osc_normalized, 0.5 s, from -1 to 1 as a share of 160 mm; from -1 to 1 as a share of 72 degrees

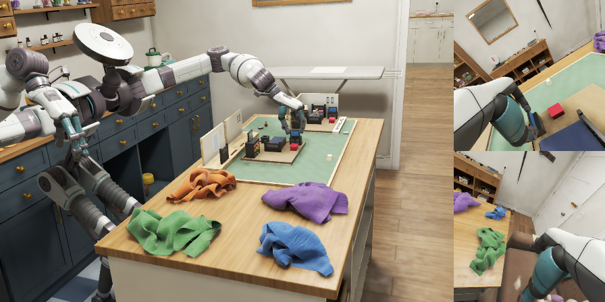R 523 -605 300, 1 1 -100, 93 -36 1, 119, tips 21 -14 152, 30 130 154, 6 130 155. L 862 303 93, 12 -2 -99, -99 -7 -12, 21, tips 21 -29 153, 22 -86 154, 9 -56 79. Base. Camera 1432 -1428 670, -43 83 -34, 90 44 -7

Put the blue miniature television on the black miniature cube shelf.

[0.000, 0.000, 0.000, 0.000, 0.000, 0.000, -1.00, 0.000, 0.000, 0.000, 0.000, 0.000, 0.000, 0.000, 0.000, 0.000, 0.028, 0.002, -0.017, 0.000, 0.068, 0.000, 0.90, 0.000, 0.000, 0.000, 0.000, 0.000, 0.000, 0.000, 0.000, 0.000, 0.000, 0.000, 0.000]
